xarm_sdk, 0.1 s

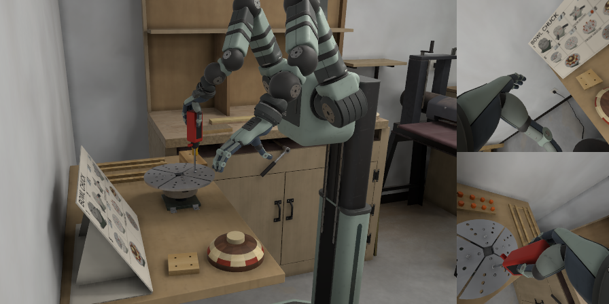R 409 -171 291, -1 -1 -100, 48 -87 0, 36, tips 12 14 104, 18 63 105, 4 64 104, -10 64 102. L 416 353 318, -1 0 -100, -98 -18 0, 81, tips 13 31 88, 18 -110 90, 4 -111 90, -11 -111 88. Base. Camera 734 1201 654, -30 -90 -32, -95 31 1
right.set_servo_cartesian([408.5, -170.5, 291.5, 179.9, 0.5, 29.0])
right.set_gripper_position(384)
right.move_thumb(12.2, 14.3, 104.3)
right.move_index(17.8, 62.9, 105.3)
right.move_middle(3.6, 63.7, 104.2)
right.move_ring(-10.2, 63.7, 102.4)
left.set_servo_cartesian([415.7, 352.6, 318.3, 179.7, 0.3, -79.7])
left.set_gripper_position(850)
left.move_thumb(12.8, 31.2, 88.5)
left.move_index(18.1, -110.3, 89.6)
left.move_middle(3.7, -111.1, 90.3)
left.move_ring(-10.7, -110.7, 88.2)
base.move(0.0, 0.0, 0.0)

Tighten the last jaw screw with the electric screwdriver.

right.set_servo_cartesian([408.3, -170.3, 289.2, 179.8, 0.6, 28.6])
right.set_gripper_position(223)
right.move_thumb(13.9, 43.4, 96.2)
right.move_index(17.4, 46.5, 101.5)
right.move_middle(3.8, 57.1, 102.4)
right.move_ring(-10.0, 58.5, 101.4)
left.set_servo_cartesian([415.8, 352.3, 318.4, 179.7, 0.4, -79.7])
left.move_thumb(12.8, 31.4, 88.4)
left.move_index(18.1, -110.8, 89.8)
left.move_middle(3.7, -110.4, 90.6)
left.move_ring(-10.6, -110.9, 88.1)
base.move(0.1, 0.0, 0.0)
